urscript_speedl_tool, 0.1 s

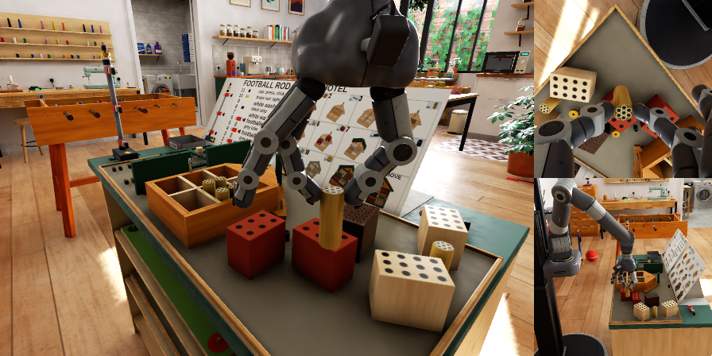R 74 121 287, -4 100 1, -99 -4 10, 21, tips 0 -23 175, 30 95 176, 0 22 178, -30 99 175. Camera 309, 0 36 93, 100 0 0

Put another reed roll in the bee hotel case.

speedl(in_tool([-0.174, 0.136, -0.041, -0.01, 0.02, -0.62]), a=5)
rq_move(244)
set_thumb([0.000, 0.000, 0.000])
set_index([0.000, 0.000, 0.000])
set_middle([0.000, 0.000, 0.000])
set_ring([0.000, 0.000, 0.000])
